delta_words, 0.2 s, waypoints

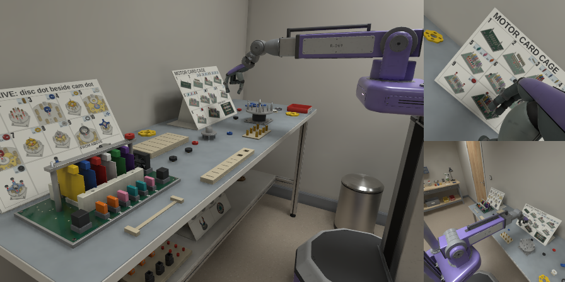R 107 219 1432, -1 100 -1, -88 0 47, 42, tips 15 19 122, 23 76 123, 6 76 123, -9 32 79, -18 32 70. Base. Camera 394, 1 32 95, 100 -2 0

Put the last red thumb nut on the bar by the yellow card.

R right 20 down 3 away 58 ccw 5 close 1t499500500i500501501m500501499r500500499l500501501 B500500500
